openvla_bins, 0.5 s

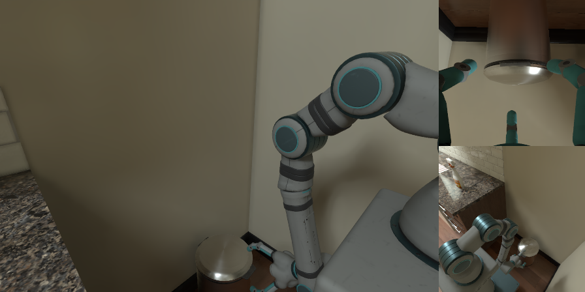R 157 468 902, -53 36 76, -85 -19 -50, 134, tips 0 -77 179, 67 39 179, -67 38 179. Camera 1197, -1 -92 -39

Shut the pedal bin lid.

129 78 106 113 134 111 186 128 128 128 128 128 128 128 128 128
